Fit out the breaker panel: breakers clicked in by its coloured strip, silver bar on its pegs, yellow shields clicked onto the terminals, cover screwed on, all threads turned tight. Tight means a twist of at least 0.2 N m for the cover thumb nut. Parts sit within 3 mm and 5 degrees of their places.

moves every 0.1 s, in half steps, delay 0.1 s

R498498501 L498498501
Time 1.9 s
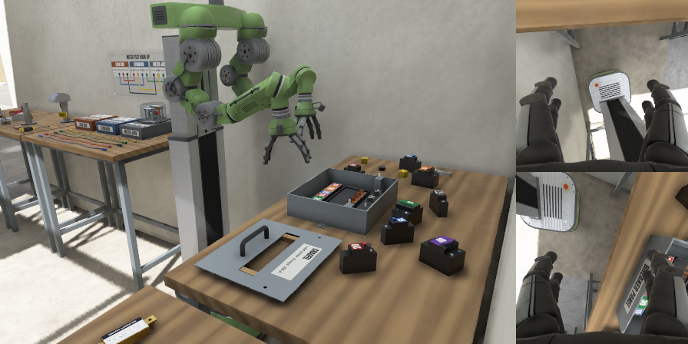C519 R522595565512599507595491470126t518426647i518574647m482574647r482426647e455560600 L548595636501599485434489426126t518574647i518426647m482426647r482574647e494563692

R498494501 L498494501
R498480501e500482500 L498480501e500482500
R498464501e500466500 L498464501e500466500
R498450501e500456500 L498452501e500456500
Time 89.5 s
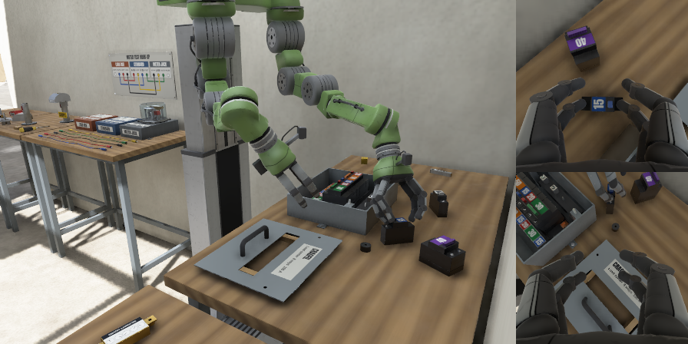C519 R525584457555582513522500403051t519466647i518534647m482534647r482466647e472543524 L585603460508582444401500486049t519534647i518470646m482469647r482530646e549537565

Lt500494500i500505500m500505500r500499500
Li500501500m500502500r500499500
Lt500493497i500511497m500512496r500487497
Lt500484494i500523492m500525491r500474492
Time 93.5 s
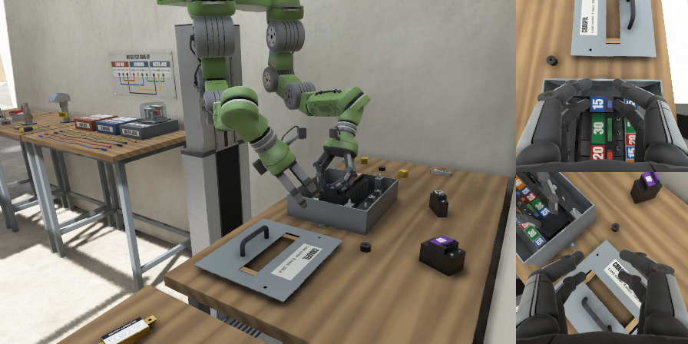C519 R524584457555582513522500403051t519466647i518534647m482534647r482466647e472542524 L548594496467582453419501559029t519522646i518477646m482475647r482525647e537545596

hold
L500498504m500522493r500478493
L499500505503502498500
L500500507507504496500r500478492
L500500507m500523492r500477492
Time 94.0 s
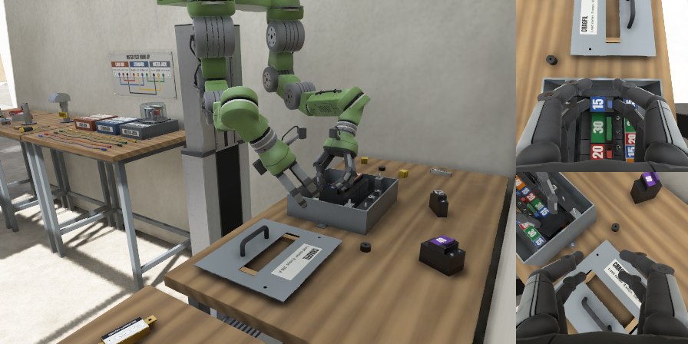C519 R525584457555582513522500403051t519466647i518534647m482534647r482466647e472542524 L548594497468583454419501559029t519522646i518477646m482475647r482525647e537545596

L499504505
L499510503m500524492r500476492
L499516503
Lr500476491
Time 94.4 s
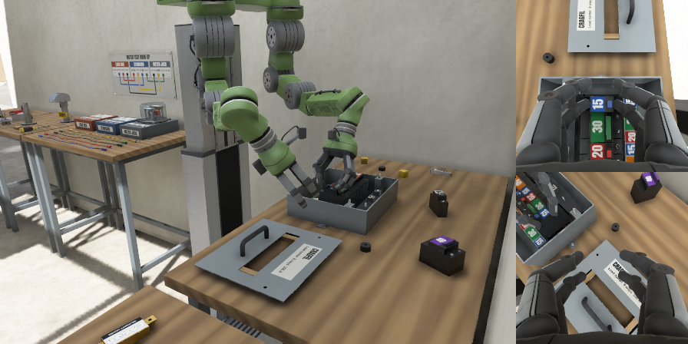C519 R524584457555582513522500403051t519466647i518534647m482534647r482466647e472542524 L548596497468584456420501560029t519522646i518477646m482475647r482525647e537545595

L499502503m500525491r500475491
hold
Lm500526491
L500498504r500474491
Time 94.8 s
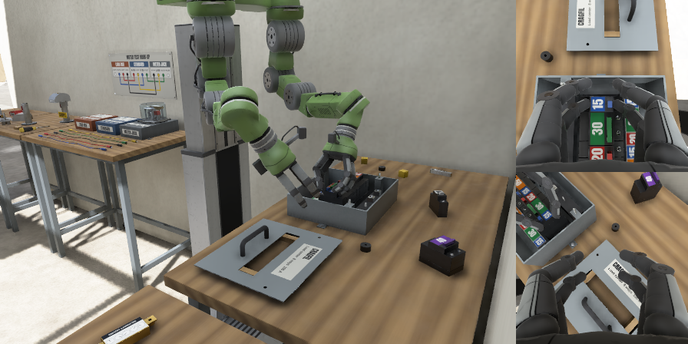C519 R525584457555582513522500403051t519466647i518534647m482534647r482466647e472542524 L548598497468584456420501560029t519522646i518477646m482475647r482525647e537546595

L499504503
L499512503m500527490r500474490
L499514503r500473490
L499520503502502499500m500528490
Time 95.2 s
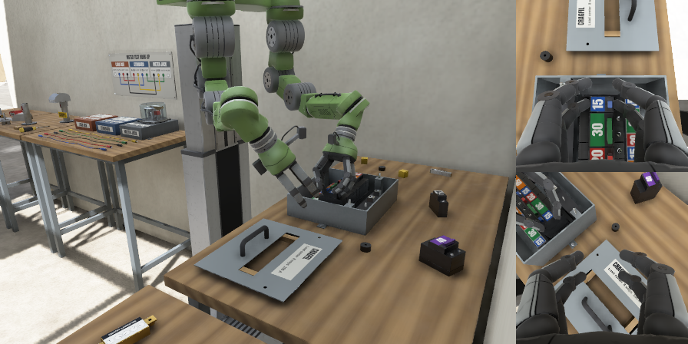C519 R524584457555582513522500403051t519466647i518534647m482534647r482466647e472542524 L548598497468584456420501560029t519522646i518477646m482475647r482525647e537546595

L499526503
L499530503502500499500m500528490r500472490
L498530504
L498528504m500529489r500471490
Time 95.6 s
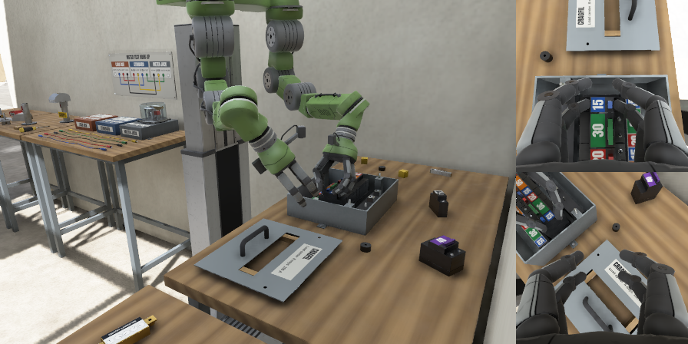C519 R524584458555582512522500403051t519466647i518534647m482534647r482466647e472542524 L548599497468584456420501560029t519522646i518477646m482475646r482525646e537546594

L498522504r500471490
L499512505r500470490
L499504505m500530489
L499498505r500470490
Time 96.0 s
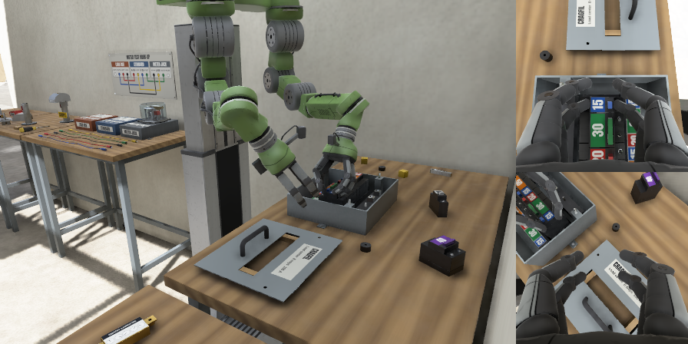C519 R524584458555582513522500403051t519466647i518534647m482534647r482466647e472542524 L548599497469584457420501560029t519522646i518477646m482475646r482525646e537546594

L499494505r500469490
L499492505
Lm500531488
Lm500532487r500469488
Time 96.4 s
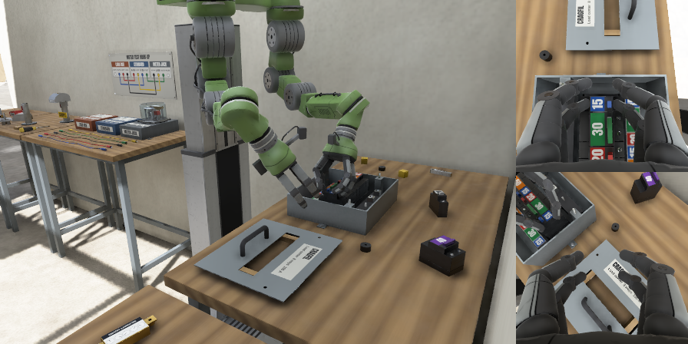C519 R525584457555582513522500403051t519466647i518534647m482534647r482466647e472542524 L548598497468585457420501560029t519522646i518477646m482474647r482524648e537546595

Lm500533487
hold
Lt500503500i500497500m500532487r500472488
L499496503t500509501i500492501m500526489r500478490
L499498503t500514500i500487500m500520491r500484491
Lt500516500i500483500m500512493r500492494
L500498504t500517500i500482500m500503496r500501497
